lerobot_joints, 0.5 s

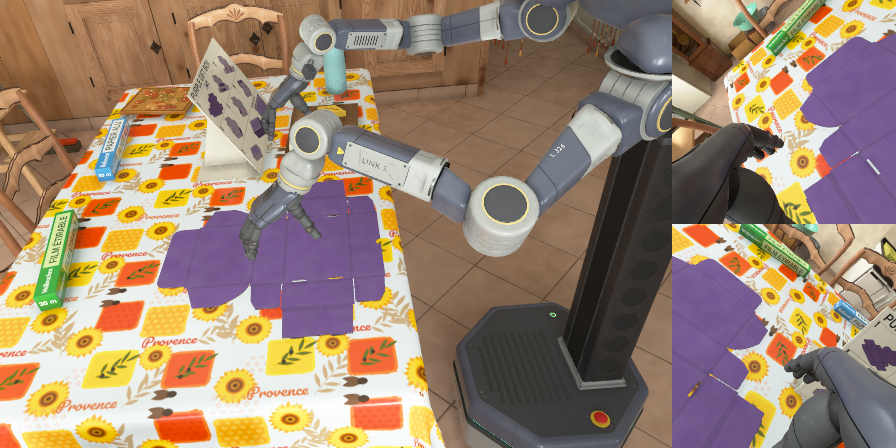R joints 31 75 -66 62 53 -76 25, 659 -223 961, -15 0 -99, 99 -1 -15, 96, tips 15 -12 123, 21 106 124, 4 106 125, -13 107 122, -28 104 102. L joints 28 75 -67 62 52 -76 28, 662 194 963, -14 0 -99, -99 0 14, 96, tips 15 12 123, 21 -106 124, 4 -106 125, -13 -107 122, -28 -104 102. Torso joints 577. Base. Camera 536 952 1593, 3 -78 -62, -100 3 -8
{"right_j1.pos": 31.4, "right_j2.pos": 74.8, "right_j3.pos": -66.3, "right_j4.pos": 62.0, "right_j5.pos": 52.9, "right_j6.pos": -76.4, "right_j7.pos": 25.1, "right_grip.pos": 100, "right_thumb_x.pos": 14.9, "right_thumb_y.pos": -12.0, "right_thumb_z.pos": 123.1, "right_index_x.pos": 21.1, "right_index_y.pos": 105.7, "right_index_z.pos": 124.2, "right_middle_x.pos": 3.9, "right_middle_y.pos": 106.3, "right_middle_z.pos": 125.3, "right_ring_x.pos": -12.5, "right_ring_y.pos": 106.7, "right_ring_z.pos": 121.6, "right_little_x.pos": -28.2, "right_little_y.pos": 104.4, "right_little_z.pos": 102.2, "left_j1.pos": 28.1, "left_j2.pos": 75.3, "left_j3.pos": -66.8, "left_j4.pos": 61.7, "left_j5.pos": 52.2, "left_j6.pos": -76.5, "left_j7.pos": 27.8, "left_grip.pos": 100, "left_thumb_x.pos": 15.0, "left_thumb_y.pos": 12.0, "left_thumb_z.pos": 123.1, "left_index_x.pos": 21.1, "left_index_y.pos": -105.7, "left_index_z.pos": 124.2, "left_middle_x.pos": 4.0, "left_middle_y.pos": -106.2, "left_middle_z.pos": 125.3, "left_ring_x.pos": -12.5, "left_ring_y.pos": -106.9, "left_ring_z.pos": 121.5, "left_little_x.pos": -28.1, "left_little_y.pos": -104.4, "left_little_z.pos": 102.2, "t1.pos": 576.6, "forward.pos": 0.0, "left.pos": 0.0, "turn_left.pos": 0.0}

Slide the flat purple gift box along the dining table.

{"right_j1.pos": 31.4, "right_j2.pos": 74.9, "right_j3.pos": -66.1, "right_j4.pos": 62.2, "right_j5.pos": 52.9, "right_j6.pos": -76.8, "right_j7.pos": 25.1, "right_grip.pos": 100, "right_thumb_x.pos": 14.9, "right_thumb_y.pos": -12.0, "right_thumb_z.pos": 123.1, "right_index_x.pos": 21.1, "right_index_y.pos": 105.6, "right_index_z.pos": 124.3, "right_middle_x.pos": 3.9, "right_middle_y.pos": 106.3, "right_middle_z.pos": 125.3, "right_ring_x.pos": -12.6, "right_ring_y.pos": 106.7, "right_ring_z.pos": 121.6, "right_little_x.pos": -28.2, "right_little_y.pos": 104.3, "right_little_z.pos": 102.2, "left_j1.pos": 28.2, "left_j2.pos": 75.4, "left_j3.pos": -66.5, "left_j4.pos": 62.0, "left_j5.pos": 52.1, "left_j6.pos": -76.8, "left_j7.pos": 27.8, "left_grip.pos": 100, "left_thumb_x.pos": 15.0, "left_thumb_y.pos": 12.0, "left_thumb_z.pos": 123.1, "left_index_x.pos": 21.1, "left_index_y.pos": -105.7, "left_index_z.pos": 124.2, "left_middle_x.pos": 4.0, "left_middle_y.pos": -106.2, "left_middle_z.pos": 125.3, "left_ring_x.pos": -12.6, "left_ring_y.pos": -106.9, "left_ring_z.pos": 121.5, "left_little_x.pos": -28.2, "left_little_y.pos": -104.4, "left_little_z.pos": 102.2, "t1.pos": 520.9, "forward.pos": 0.0, "left.pos": 0.0, "turn_left.pos": 0.0}
